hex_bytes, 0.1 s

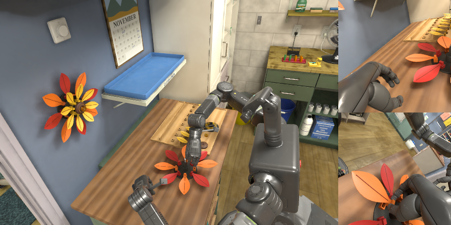R 77 859 765, -12 99 1, -10 0 -100, 0, tips 16 37 124, 16 58 125, 7 45 62, -10 42 56, -22 42 51. L -138 857 620, 23 93 30, 45 17 -88, 26, tips 15 -26 124, 24 -68 126, 6 -67 125, -10 -40 66, -21 -39 60. Base. Camera 920, -4 57 82, 100 6 0

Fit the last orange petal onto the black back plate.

8028028197EA7F4802FFF800800800800800800800800800800800800800800800800800800800800800B95800800800800800800800800800800800800800800800800800800
